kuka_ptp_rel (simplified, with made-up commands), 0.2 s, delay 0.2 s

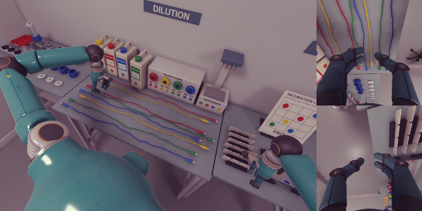R joints 86 97 -68 114 98 -93 37, 392 -411 161, -1 -14 -99, 100 1 -1, 22, tips 0 -21 145, 12 19 146, -12 19 146. L joints 80 99 -61 113 98 -92 36, 393 418 167, 2 12 -99, -100 -1 -2, 23, tips 0 21 145, 12 -19 147, -12 -19 147. Torso joints 470. Base. Camera 13 -137 784, 58 29 -76, 53 -84 8

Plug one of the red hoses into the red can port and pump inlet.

R: PTP_REL {A1 -0.02, A2 0.16, A3 0.01, A4 0.12, A5 0.04, A6 0.07, A7 -0.02}
R: GRIP(22.8)
L: PTP_REL {A1 0.02, A2 0.10, A3 0.03, A4 0.17, A5 0.04, A6 0.00, A7 0.09}
L: GRIP(23.0)
SET_base({forward 25.5, left 33.4, turn_left 1.69})
